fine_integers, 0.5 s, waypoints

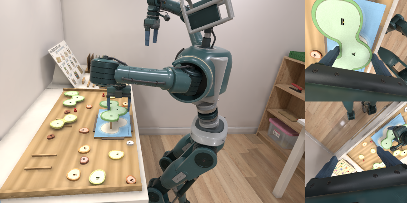R 333 -116 400, 0 0 -100, 0 100 0, 110. L 382 149 93, 0 1 -100, -90 -43 -1, 88. Base. Camera -57 969 574, 28 -86 -42, -94 -34 9
33251,-11612,39951,-1,31410,-1,11000,38222,14880,9337,-26487,16692,68,8785,0,0,0

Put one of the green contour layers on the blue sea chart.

33273,-11615,39937,7,31412,-6,11000,38221,14886,8737,-26541,16678,-5,7700,53,-6,-8
